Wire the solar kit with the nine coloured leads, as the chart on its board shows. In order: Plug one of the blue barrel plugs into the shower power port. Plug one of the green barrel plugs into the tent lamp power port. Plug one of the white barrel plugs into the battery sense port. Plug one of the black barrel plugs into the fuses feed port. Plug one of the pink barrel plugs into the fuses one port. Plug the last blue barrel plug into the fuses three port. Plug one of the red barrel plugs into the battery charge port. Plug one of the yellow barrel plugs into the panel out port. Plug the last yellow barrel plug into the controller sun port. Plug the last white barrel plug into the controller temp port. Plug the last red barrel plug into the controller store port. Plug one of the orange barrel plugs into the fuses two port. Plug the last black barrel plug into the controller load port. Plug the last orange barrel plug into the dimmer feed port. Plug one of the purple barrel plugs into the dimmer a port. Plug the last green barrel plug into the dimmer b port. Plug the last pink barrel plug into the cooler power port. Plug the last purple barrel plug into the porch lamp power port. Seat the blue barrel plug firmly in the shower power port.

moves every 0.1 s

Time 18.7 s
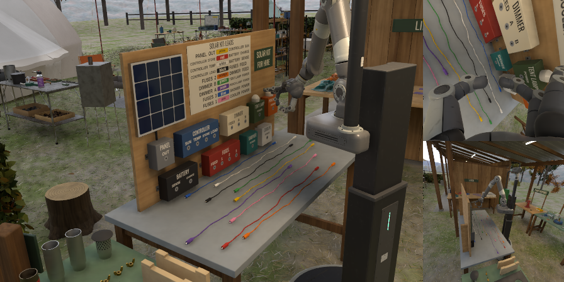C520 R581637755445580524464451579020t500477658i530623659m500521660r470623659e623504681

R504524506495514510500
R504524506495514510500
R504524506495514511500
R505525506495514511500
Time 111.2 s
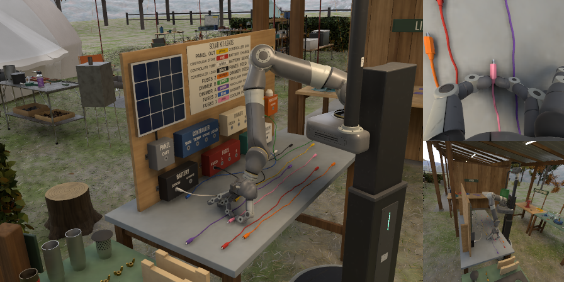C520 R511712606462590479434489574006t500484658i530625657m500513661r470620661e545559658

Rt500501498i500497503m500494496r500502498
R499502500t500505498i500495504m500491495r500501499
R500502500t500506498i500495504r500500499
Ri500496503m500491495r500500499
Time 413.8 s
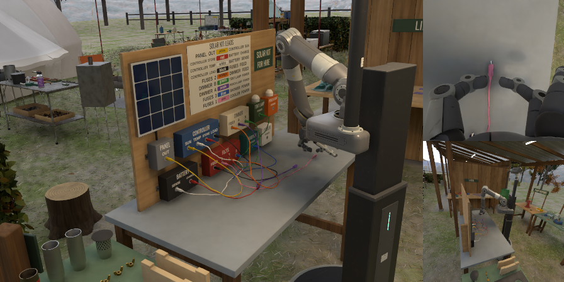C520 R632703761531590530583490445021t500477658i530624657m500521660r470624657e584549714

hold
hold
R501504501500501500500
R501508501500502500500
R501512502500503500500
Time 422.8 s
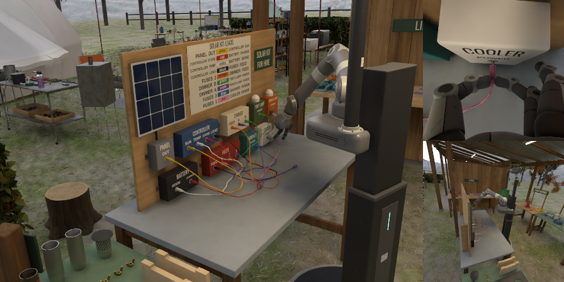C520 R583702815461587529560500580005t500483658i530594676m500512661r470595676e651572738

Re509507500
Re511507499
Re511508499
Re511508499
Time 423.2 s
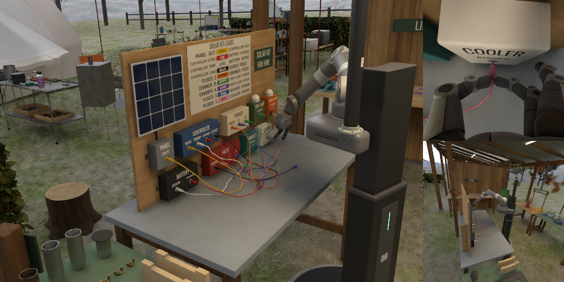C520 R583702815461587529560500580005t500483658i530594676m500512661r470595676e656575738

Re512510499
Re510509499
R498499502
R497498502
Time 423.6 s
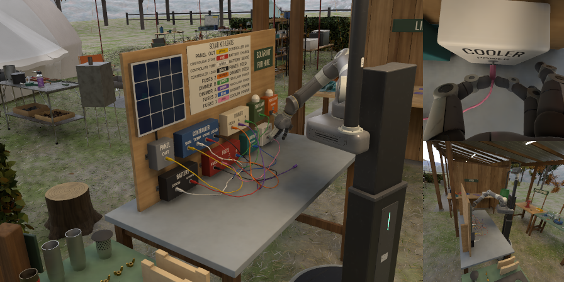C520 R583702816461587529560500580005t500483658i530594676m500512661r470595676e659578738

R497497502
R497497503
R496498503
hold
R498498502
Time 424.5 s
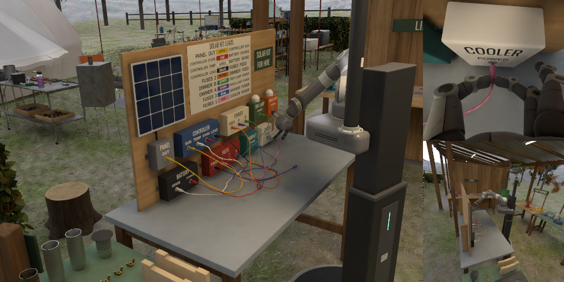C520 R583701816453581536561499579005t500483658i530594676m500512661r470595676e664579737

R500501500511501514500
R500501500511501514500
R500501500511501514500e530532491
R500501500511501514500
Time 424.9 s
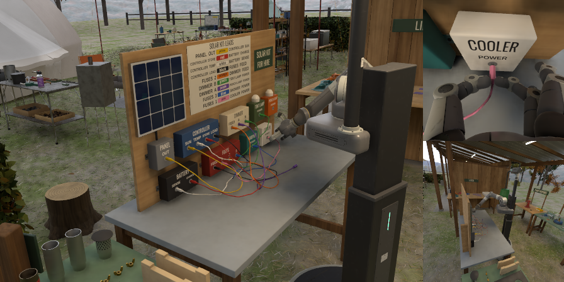C520 R583701816440565547562500579005t500483658i530594676m500512661r470595676e677590733

R500501500511501513500
R500501500509501511500
R500501501507501509500
R499501501506501507500
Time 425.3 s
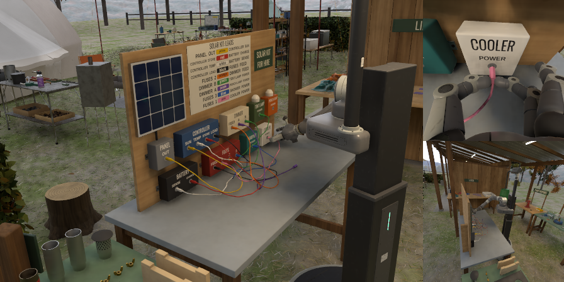C520 R583701816430543557563500578005t500483658i530594676m500512661r470595676e687607726

R499501501505501506500
hold
hold
R499500500
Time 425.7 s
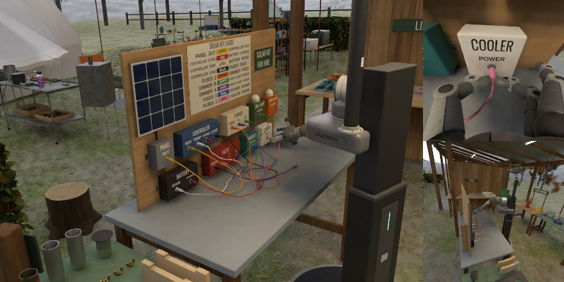C520 R583701816428537559564500577005t500483658i530594676m500512661r470595676e689612724

hold
hold
hold
R497500501t500517489m500474483
R496500502t500519487m500471479
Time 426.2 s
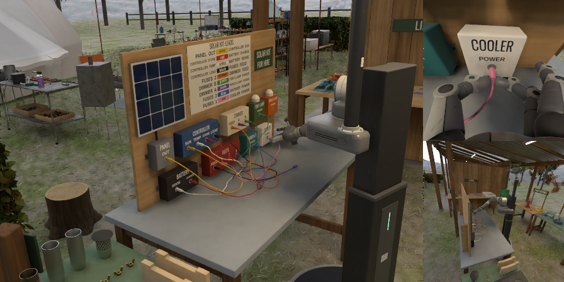C520 R583701816429537559564500577005t500483658i530594676m500512661r470595676e689612724

R494500503t500519486m500470478
R492501505
R491501505
R490500506t500519488m500468477
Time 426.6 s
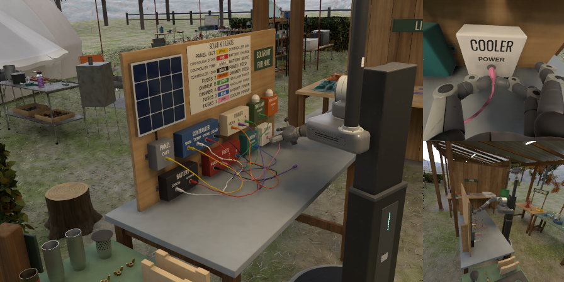C520 R583701816429537560564500577005t500484658i530594676m500513661r470595676e688612725

R489500506
R488499506500499500500
hold
R488500506
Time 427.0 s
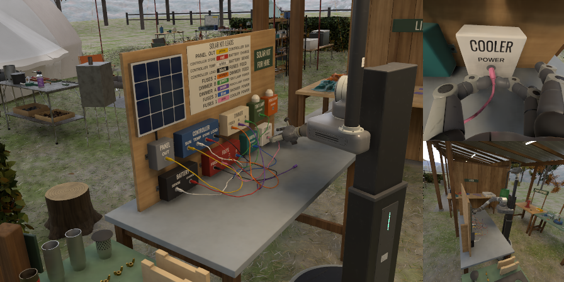C520 R583701817429537559564500577006t500484657i530594676m500513661r470595676e688612725

hold
R488500506
hold
R488500506
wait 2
R489500504
R489500502
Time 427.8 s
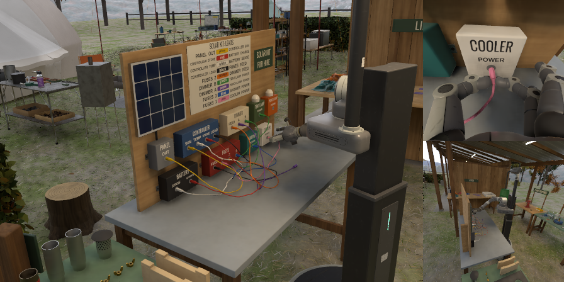C520 R583701817428537559564500577005t500484657i530594676m500513661r470595676e688612725

R489500501
R489500501
R492501501
R491501502
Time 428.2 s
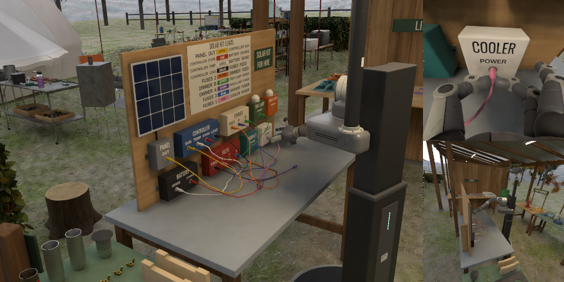C520 R581701816428537559564500577005t500483658i530594676m500512661r470595676e687612725

R490501503
R489501504
R489501504
R489501504
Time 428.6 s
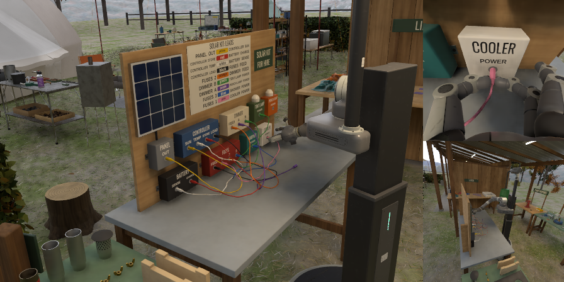C520 R581701816428537559564500577005t500483658i530594676m500512660r470595676e687612725

hold
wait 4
R494501503t500510494m500483490
R499501502t500500501m500499500
R499501502t500498500m500501500
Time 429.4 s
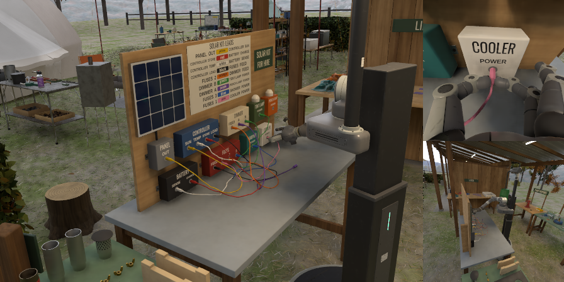C520 R581701816428537559564500577005t500483658i530594676m500512661r470595676e687612725

Rt500497500m500503500
R499501501t500496500m500504501
R501501500t500492500i500509496m500509500r500509496
R503498499t500494500i500516492r500519490
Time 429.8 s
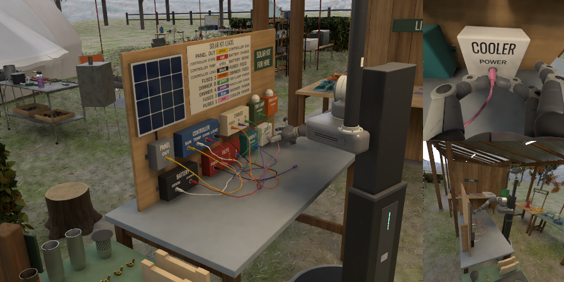C520 R581701817428537559563500577011t500480658i530594676m500515661r470595676e687612725

R505496497t500498499i500521488m500505499r500520489
R506494495i500519487r500517488
R508491491499501500500t500501500i500514490r500512491
R511488485497503501500i500510492r500509492
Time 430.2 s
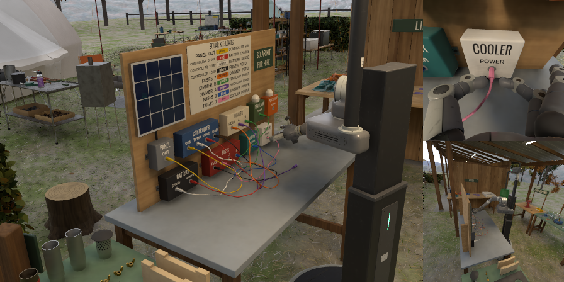C520 R584698815429537559564500577021t500477657i530618662m500521660r470618663e691609724

R512485480494505502500r500506495
R510486477491507503500r500502498e508465498
R508489476489508503500i500502499
R506491476488510502500r500505496
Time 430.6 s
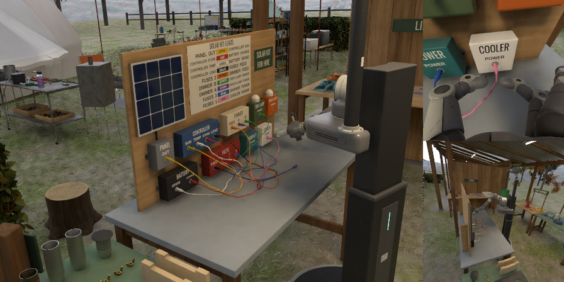C520 R589692805434543561571512569021t500477658i530624657m500521660r470621660e695596722

R506492474487511502500
R504492474486511502500r500503497
R503493474486511501500
R502494474486511500500
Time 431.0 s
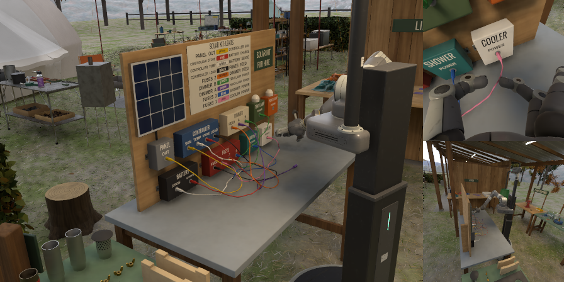C520 R592689794443554562582526551021t500477658i530625657m500521660r470625657e692578723

R502495475487511500500
R501495475487512499500
R500495474487512498500e466457506
R500495474487512497500e460456505
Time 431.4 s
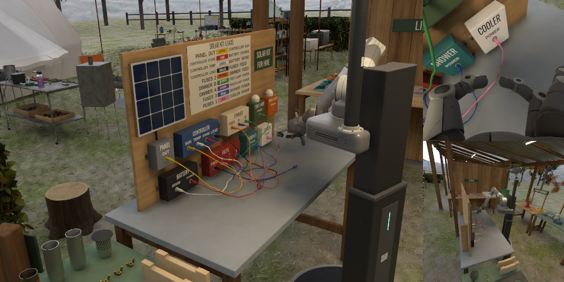C520 R594687782455567559589534530021t500477658i530625657m500521660r470625657e682562725

R500495475487512497500e462460502
R500494475487512496500e461462499
R500495474488512495500e458465498
R499495473488513495500e454465496
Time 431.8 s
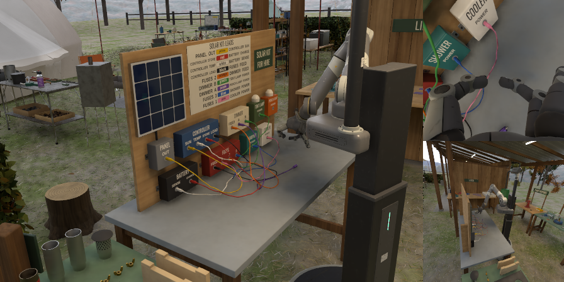C520 R595686770470580553595532506021t500477658i530625657m500521660r470625657e666546724

R499495473489513494500e451466493
R499495472490513493500e449469491
R499496471490513492500
R499497471491514492500
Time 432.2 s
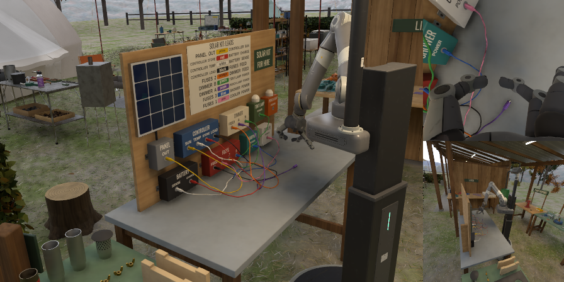C520 R596684757488589544596522482021t500477658i530625657m500521660r470625657e646533720

R498500470492514491500
R498503470493514491500
R498506470495514491500e458499497
R498511469496515490500e461508503
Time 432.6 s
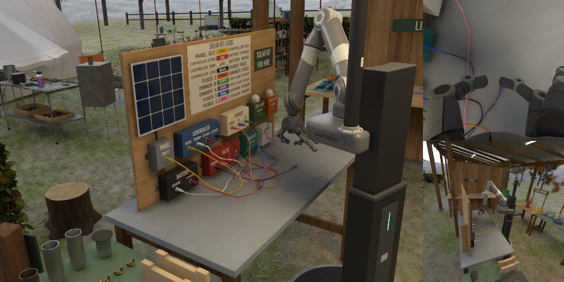C520 R597685743508593535592507460021t500477658i530625657m500521660r470625657e626528716

R498517470497515490500
R497523474498514490500
R496527479499513491500
R496527485500510493500
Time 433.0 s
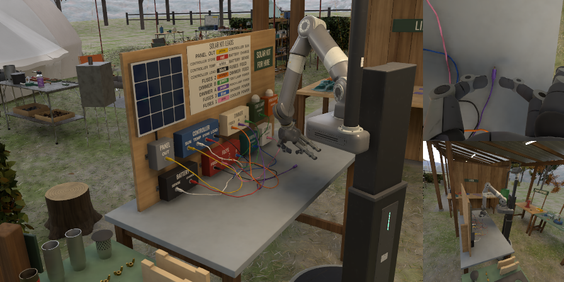C520 R597694732529591528581493441021t500477658i530625657m500521660r470625657e609538720

R498524491500506496500
R498518494500503498500
R499512496e495514506
R499507497e500508505
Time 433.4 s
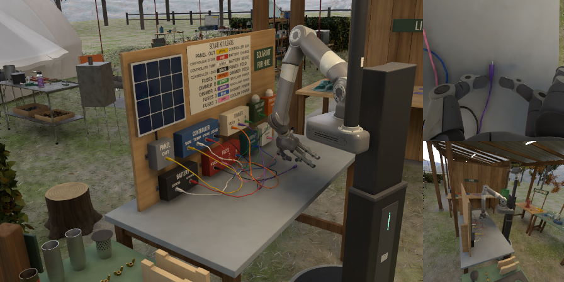C520 R597702729534590527576490436021t500477658i530625657m500521660r470625657e602547724

Re500502502
hold
hold
hold
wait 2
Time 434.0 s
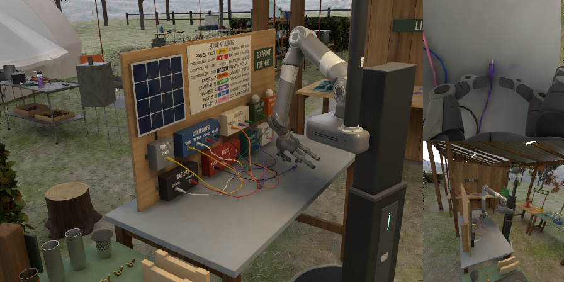C520 R596703728534590527577490437021t500477658i530625657m500521660r470625657e602548724

R501504501
R502508502500501500500
R503512502
R503514501500501500500
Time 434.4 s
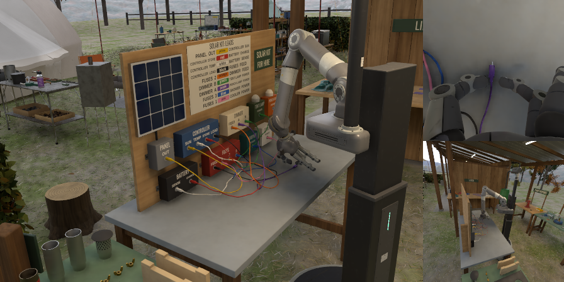C520 R598708729535590526576490436021t500477658i530625657m500521660r470625657e601551725

R502514500
R501511501
R500508500
R500505500
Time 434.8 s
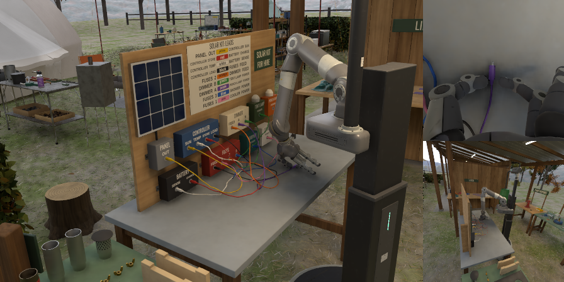C520 R598712729535590526575490435021t500477658i530625657m500521660r470625657e600556727

R500503500
hold
hold
Rt500503500m500496500
Rt500504500m500495500
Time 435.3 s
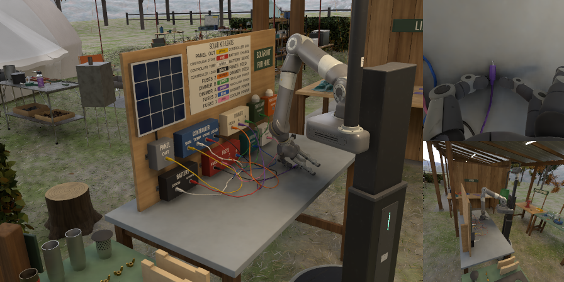C520 R598712729534590526576490435018t500478657i530625657m500519660r470625657e600556727

hold
Rt500503501m500495500
Rt500503501m500495500
Rt500503501m500495500
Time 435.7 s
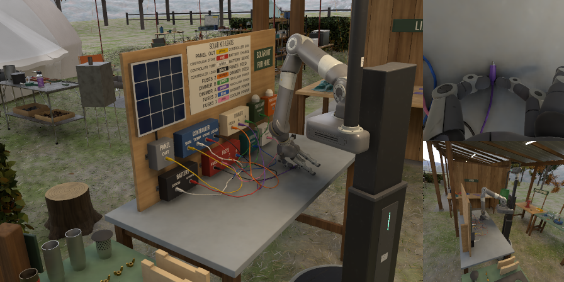C520 R598712729534590526576490435008t500482658i530625657m500514660r470625657e600556727

Rt500503500m500495500
Rt500501500m500499500
Rt500502498i500498502m500495497r500498502
Ri500496503r500495504
Rt500503498m500494497r500494505
